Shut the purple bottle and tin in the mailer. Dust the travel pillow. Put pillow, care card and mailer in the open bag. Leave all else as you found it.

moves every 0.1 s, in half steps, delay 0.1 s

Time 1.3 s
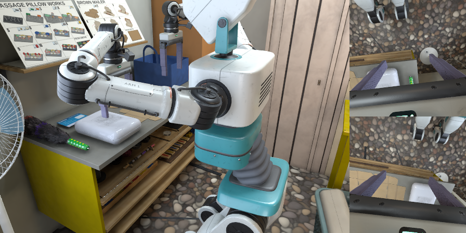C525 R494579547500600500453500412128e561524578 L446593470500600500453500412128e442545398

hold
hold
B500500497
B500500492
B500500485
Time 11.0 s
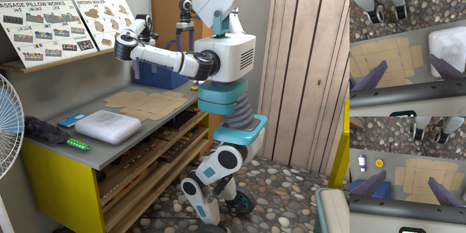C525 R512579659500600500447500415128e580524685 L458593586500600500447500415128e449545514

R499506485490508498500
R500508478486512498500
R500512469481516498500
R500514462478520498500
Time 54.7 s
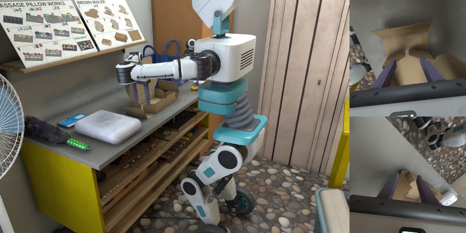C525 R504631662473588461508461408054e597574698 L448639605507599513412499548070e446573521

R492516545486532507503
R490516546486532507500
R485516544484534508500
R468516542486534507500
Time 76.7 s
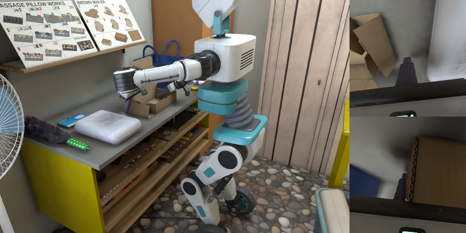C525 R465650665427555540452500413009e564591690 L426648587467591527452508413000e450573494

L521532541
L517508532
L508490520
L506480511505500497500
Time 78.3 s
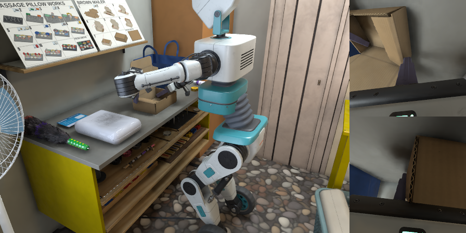C525 R466651666427555541451500413009e564591691 L438639608485579560458550424000e451577493

hold
hold
L486506478505500497521
L474510455511500494540
L469512444512500494540
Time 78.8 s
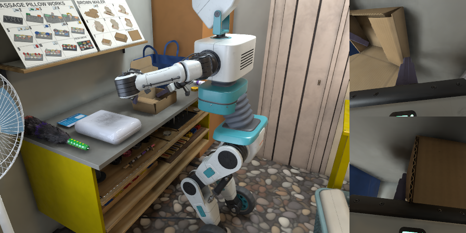C525 R466651666427555541451500413009e564591691 L436640604486577562459552425000e452577490

L470512446512500494540
L471514445512500494540
L476512454512500494522
L495508496511500494500
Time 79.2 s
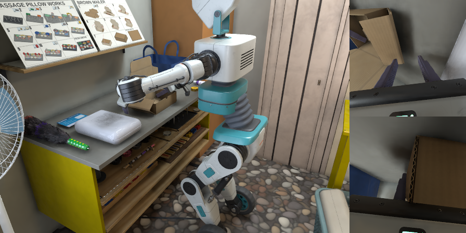C525 R466651666427555540451500413009e564591691 L430642592490571569462561431062e458577477

L519506542507500496500
L530504559505500497500
L530500554504500498493e480506535
L527492547496500502500
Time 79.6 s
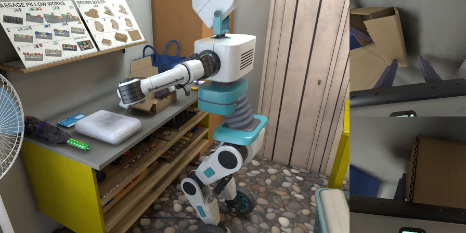C525 R466651665427555540452500413009e564591691 L434643600492568573464566435062e458579479

L525482543491502505488
L524482542483500507500
L519482540477500512500
L516486539475498517500
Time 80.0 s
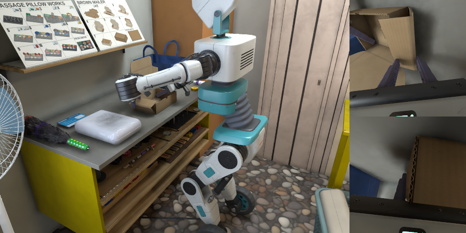C525 R466651666427555541451500413009e564591691 L439640609489574567461559429050e453579488

L514490536475496522500
L508498528475496522500
L500506518475498522500e484486574
L496514513476498524500e489486574
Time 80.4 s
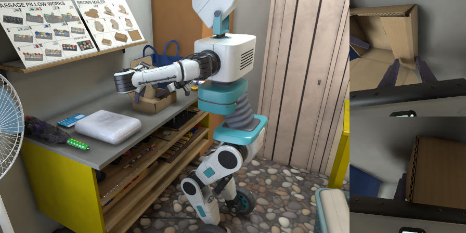C525 R466651666427555541451500413009e564591690 L441638615475582551455537419050e448577505

L495518512477498525500
L493524508478498527500
L492530506481498528500
L491538500488498529500
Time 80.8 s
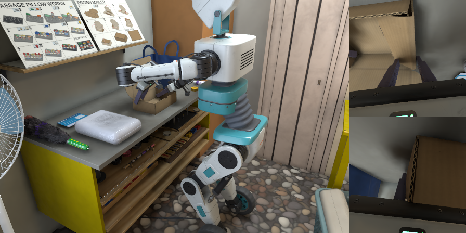C525 R466651666428555541451500413009e563591690 L440642617457583537451513414050e446575520

L490542494492498529500
L487538484500498527500
L486530478506500524500
L492518484506500515500
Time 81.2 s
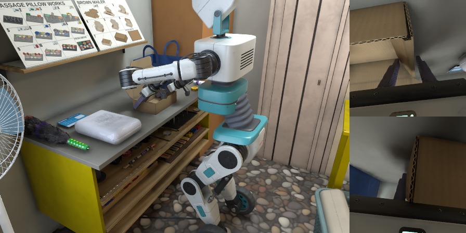C525 R466651666427555540451500413009e564591691 L438650616440572534451501413050e447580528

Le499500498
hold
L498502501499500498460
L500502500499500498460
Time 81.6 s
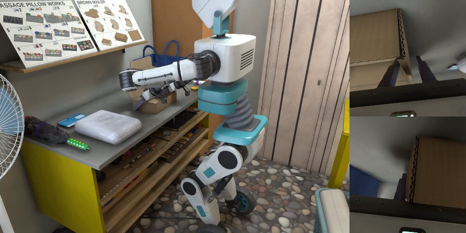C525 R466651665427555540452500413009e564591691 L437651614437569535451500413050e448582526

L499500498500500500460
L496500497498498501460
hold
hold
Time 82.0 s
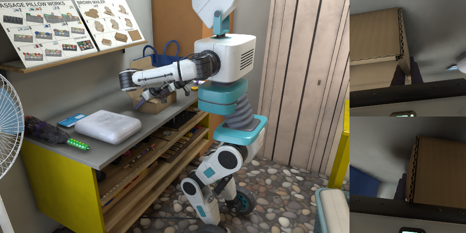C525 R466651665427556540451500413009e564591691 L437651614437569535452500412009e448582526

L501504502501500502500
L501502502506500511500
L503502501511500521500
L503508501512500523500
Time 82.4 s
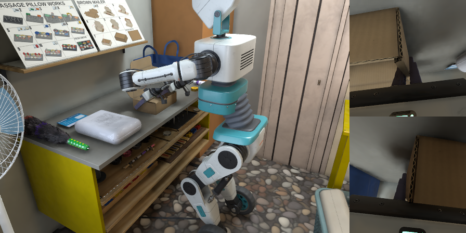C525 R466651665427555540452500412009e564591691 L437650614435566536452500412009e448583526

L505516502511500521500
L507524501508502516500
L509532500507502514500
L511538499508502516500
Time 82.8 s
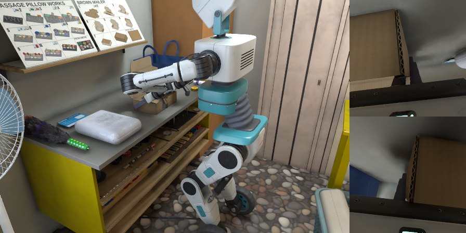C525 R466651665427556540452500412009e564591691 L436649614427556540452500412010e449586527

L512544498507502514500
hold
Le510526511
hold
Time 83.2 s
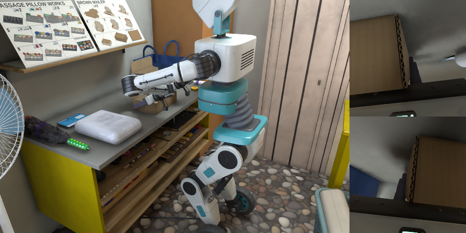C525 R466651665427556540452500412009e564591691 L436649615425551541452500412009e449588527

L513544495503502505500
hold
hold
R499504503499500498510 L512536496499502498510
R499502503497500495525 L512528496495502491525
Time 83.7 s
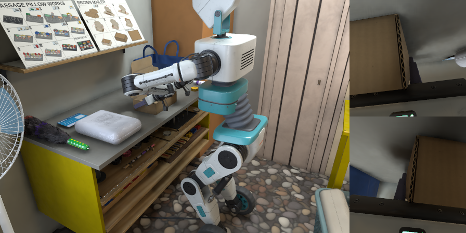C525 R466651665427556540452500412009e564591691 L436649615425551541452500412009e449588527

R499498503495502491500 L511518499493502486500
R501490502494502489500 L509502500491502482500
R501464497 L501460502495500491500e491464496
R505438497498500496505 L504436498498500496504e490456494
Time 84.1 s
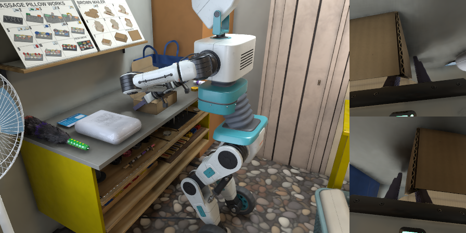C525 R466649666431561539451500413034e563589691 L437649614431561538452500413034e448586527

R516422496494500489500 L513424491495500491500e490448489
R531418495489500479506 L520420483491502482500e492444480
R551430507486500473500 L523428475485510481500e493444465
R569446525485500472507 L519444472483518484496e494446454
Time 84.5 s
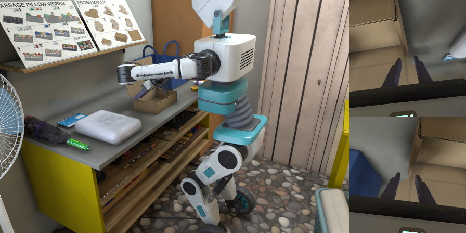C525 R471632665438570535451500413045e565578694 L440633611438569536450500413038e446575524

R580470542486500473500 L512466476486526489500
R585488555486500478507 L504484478488532495493
R588496560487500480500 L501494477490532498500
R588496560489500479506 L501494477490532498496
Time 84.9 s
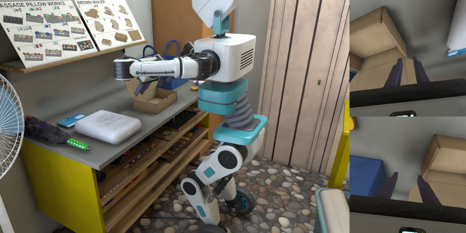C525 R489626675452584526451499413059e581569698 L442626606450577540433495426031e446566512

R584496562489500479500 L501494477488534499500
R582500568489500479504 L501496475488534499497
R580504571491502478500 L501496477488534499500
R576508573491502478500 L501494477490534498497
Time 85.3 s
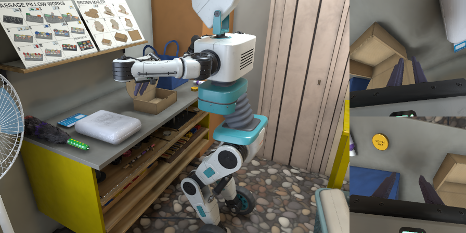C525 R508626689465592518452499412069e601566697 L443625600462581545416490446024e448563500

R571512576489500479500 L501494475490532498500
R567516580490500480500 L502494474488532499496
R561520583491502482500 L502494474488534499500e514488470
R559524584493502481500 L501494475488534499497e513488468
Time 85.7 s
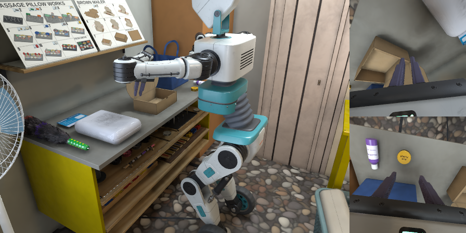C525 R523628706480597510451499413069e611566695 L443623595474585546405487470017e451562490

R557524583492502480500 L501494472490534498500e513494477
R557522583492502480503 L502494474490534498496e511496478
R556522586491500482500 L501494475488534499500
R552522579492500484500e476496506 L501494472488534499500e504498495
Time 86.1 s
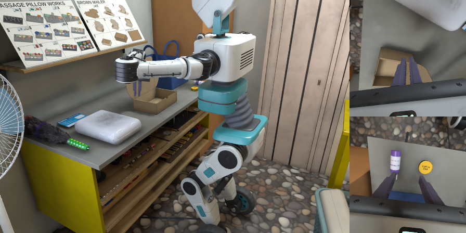C525 R536633724494600503450499413069e611567695 L444622589487589545401487496010e454560484

R534514548496502488500 L501492472490534498500e506496490
R510502515 L503494471490534498497
R501500502 L501494472489532501500
L501492472489532501495
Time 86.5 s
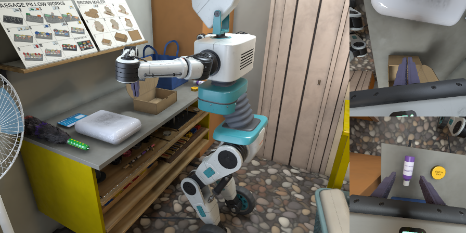C525 R542635732500600499450499414072e607567696 L444620583499592539403489523004e455559482

L500494470488534499500
L500494473490532498500
L501496484495520498500
hold
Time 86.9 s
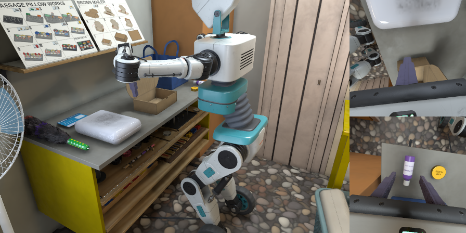C525 R542635733500600500449500414072e608567696 L444618577507594532411491545000e455559482

hold
hold
R500534500
R500566500500498500497
R499574498e496508502
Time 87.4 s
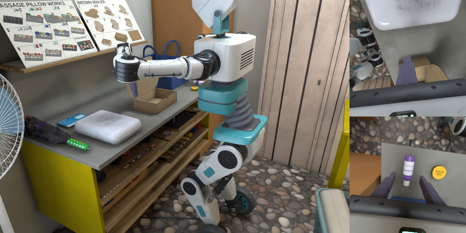C525 R542638732500600500449500414072e607568696 L444618577508595532412492546000e455559482

R499562498
R498544501
R500532500
R500518500
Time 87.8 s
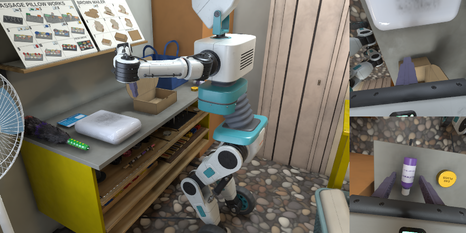C525 R542652732500600500450500413069e606570696 L444618577508595532412492546000e455559482

hold
hold
R500500500500500500461
hold
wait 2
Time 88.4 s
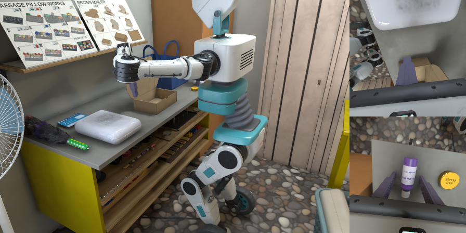C525 R542654732500600500450500413069e606570696 L444618577508595532412492546000e455559482

hold
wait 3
R500500500500500500494
hold
R500494500
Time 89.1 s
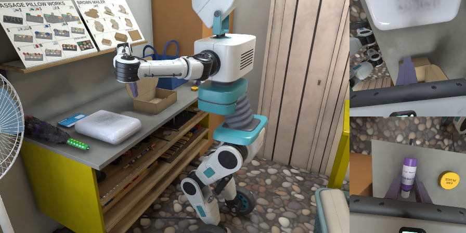C525 R542654732500600500450500413034e606570696 L444618577508595532412492546000e455559482

R498462496
R493430490
R476428467
R459442442500500500500
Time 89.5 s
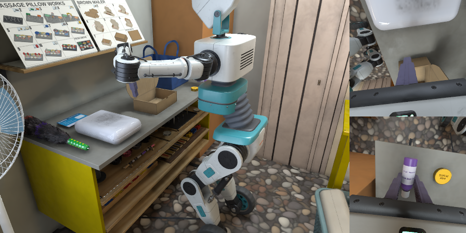C525 R541644731500600500450500413034e607569696 L444618577508595532412492546000e455559482

R446458427
R442468419
R441472418e463488506 Le500500500
R441472418498498501500e456488507
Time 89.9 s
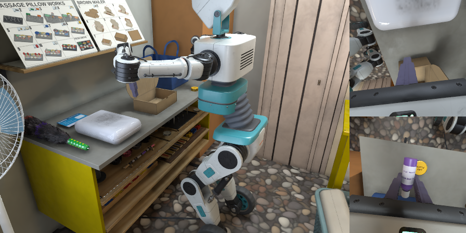C525 R529636714500600501450501413034e603567697 L444618577508595532412492546000e455559482

R441470416e451490505
R441472416e444492504
R440472419e440488502
R441474418e429488498
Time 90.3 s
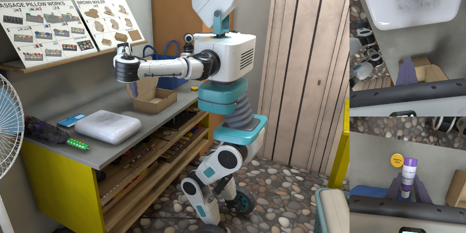C525 R515629696500600500451500413034e592565698 L444618577508595532412492546000e455559482

R441476416e427488495
R441480416500498500500e423488490
R439486417e423488486
R438492415
